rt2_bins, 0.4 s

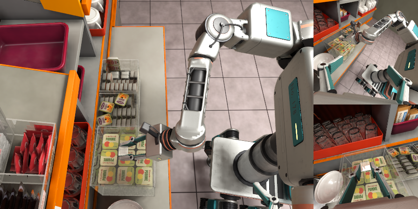R 628 164 270, 76 12 -64, 16 -99 0, 32. L 340 298 490, 27 -69 -67, -85 -50 18, 144. Camera 489 395 1107, 7 -45 -89, -99 -16 1

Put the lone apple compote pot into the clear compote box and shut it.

0 128 128 121 128 128 128 208 128 128 128 128 128 128 0
